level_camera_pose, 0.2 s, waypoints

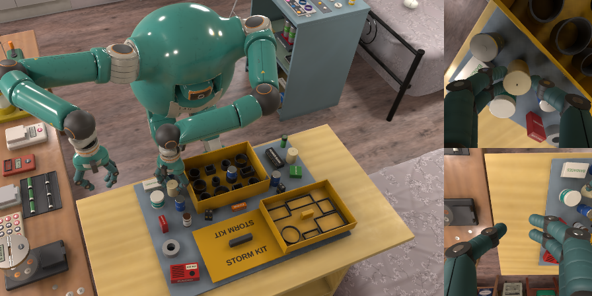R -313 981 690, 1 100 -1, 91 0 42, 29, tips 0 -24 146, 12 23 146, -12 23 146. L -125 1129 794, -1 100 0, 88 1 -48, 28, tips 0 23 145, 12 -22 146, -12 -22 147. Base. Camera 1893, 2 76 64, 100 -3 0
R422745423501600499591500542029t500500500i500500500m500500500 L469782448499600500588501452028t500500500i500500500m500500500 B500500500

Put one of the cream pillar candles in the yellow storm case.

R422745423501600499591500542030i500501501m500501501 L469775449499600500588501452014t500483494i500511496m500513496
